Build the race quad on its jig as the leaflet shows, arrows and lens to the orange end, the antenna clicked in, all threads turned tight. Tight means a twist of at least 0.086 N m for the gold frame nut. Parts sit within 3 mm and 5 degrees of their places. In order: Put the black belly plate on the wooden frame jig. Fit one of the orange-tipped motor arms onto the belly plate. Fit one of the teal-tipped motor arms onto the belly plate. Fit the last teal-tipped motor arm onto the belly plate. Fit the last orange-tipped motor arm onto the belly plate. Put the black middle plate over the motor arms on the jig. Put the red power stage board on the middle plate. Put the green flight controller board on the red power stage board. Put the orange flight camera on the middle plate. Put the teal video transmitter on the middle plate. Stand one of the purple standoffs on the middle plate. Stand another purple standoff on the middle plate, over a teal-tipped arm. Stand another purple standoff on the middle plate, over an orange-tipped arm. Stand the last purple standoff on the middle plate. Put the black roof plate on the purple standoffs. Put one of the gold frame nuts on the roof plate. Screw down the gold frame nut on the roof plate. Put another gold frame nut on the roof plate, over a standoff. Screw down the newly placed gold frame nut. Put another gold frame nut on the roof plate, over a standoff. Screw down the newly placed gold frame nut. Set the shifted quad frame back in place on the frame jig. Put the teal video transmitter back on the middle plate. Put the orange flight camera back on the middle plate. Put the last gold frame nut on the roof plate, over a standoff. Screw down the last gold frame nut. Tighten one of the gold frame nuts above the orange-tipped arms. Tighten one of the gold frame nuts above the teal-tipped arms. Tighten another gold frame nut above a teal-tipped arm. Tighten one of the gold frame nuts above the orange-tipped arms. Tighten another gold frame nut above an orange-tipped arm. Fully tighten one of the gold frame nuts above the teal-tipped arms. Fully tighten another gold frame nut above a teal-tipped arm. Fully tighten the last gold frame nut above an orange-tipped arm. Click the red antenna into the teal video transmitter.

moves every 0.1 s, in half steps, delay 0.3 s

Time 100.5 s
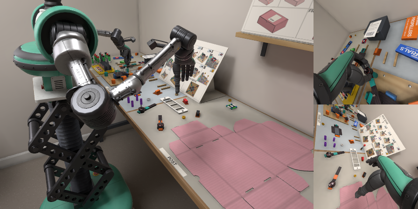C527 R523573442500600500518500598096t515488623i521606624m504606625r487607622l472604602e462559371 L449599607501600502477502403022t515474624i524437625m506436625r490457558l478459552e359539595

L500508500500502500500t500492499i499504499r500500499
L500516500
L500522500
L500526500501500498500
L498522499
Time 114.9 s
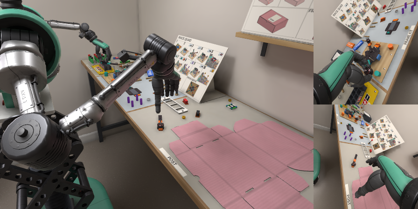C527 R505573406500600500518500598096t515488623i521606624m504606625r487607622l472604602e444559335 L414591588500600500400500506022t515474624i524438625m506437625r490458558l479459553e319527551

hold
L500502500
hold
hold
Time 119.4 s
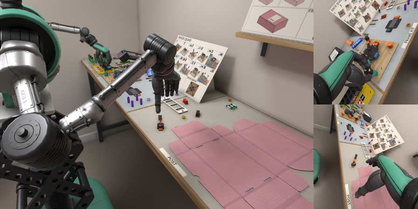C527 R505573406500600500518500598096t515488623i521606624m504606625r487607622l472604602e444560335 L414597587499600499400499502022t516474624i524438625m506437625r490457558l479459553e320527551

hold
L500500500
hold
hold
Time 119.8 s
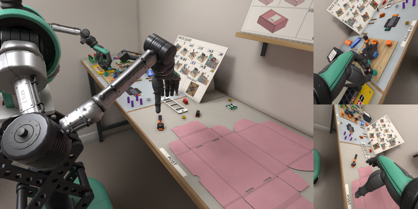C527 R505573406500600500518500598096t515488623i521606624m504606625r487607622l472604602e444560335 L414599587499600499400499504022t516474624i524438625m506437625r490457558l479459553e320527552

L500496500
L500492500
hold
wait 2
L500502500498500499500
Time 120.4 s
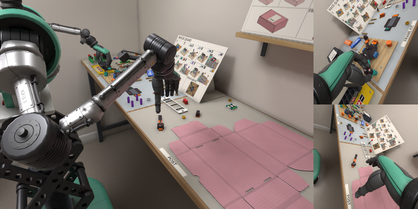C527 R505573406500600500518500598096t515488623i521606624m504606625r487607622l472604602e444560335 L414599587499600500400499504022t516474624i524438625m506437625r490457558l479459553e320527552

L500504500
hold
hold
hold
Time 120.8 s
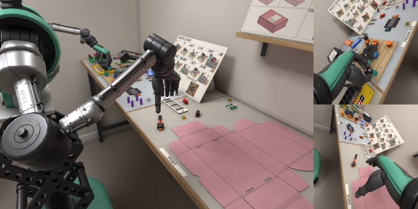C527 R505573406500600500518500598096t515488623i521606624m504606625r487607622l472604602e444559335 L414599587499600499400499504022t516474624i524438625m506437625r490457558l479459553e320527552

L500508500
L500516500
L500524500
L500526500
L500524500
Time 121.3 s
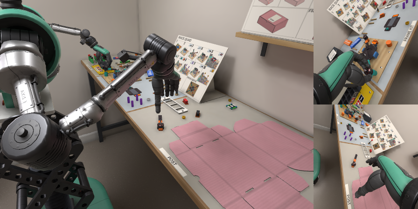C527 R505573406500600500518500598096t515488623i521606624m504606625r487607622l472604602e444559335 L414600587499600499400499504022t516474624i524438625m506437625r490457558l479459553e321527552

L500516500
L500506500
hold
hold
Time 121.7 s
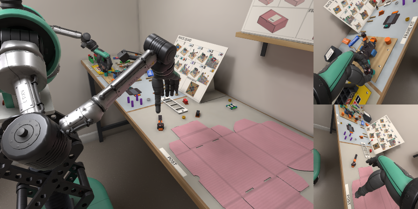C527 R505573406500600500518500598096t515488623i521606624m504606625r487607622l472604602e444560335 L414606587499600499400499504022t516474624i524438625m506437625r490457558l479459553e322528553

hold
Ri501500500r500492501l500499501
Ri502500500m501500500r500462496l502480507
Rm502500500r502438471l505448498
Ri502500500m502500500r502448450l507438471
Rr503476452l505461452
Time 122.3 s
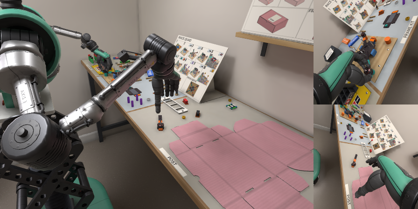C527 R505573406500600500518500598096t515488623i522605624m504606625r487600622l472603603e444560335 L414606587499600499400499504022t516474624i524438625m506437625r490457558l479459553e322528553

Rl502488465
Rl500501484
hold
R500502496500502500500t500505501i500491501m500494500r500500499l500501497 Lt500497500i499501500m500502500
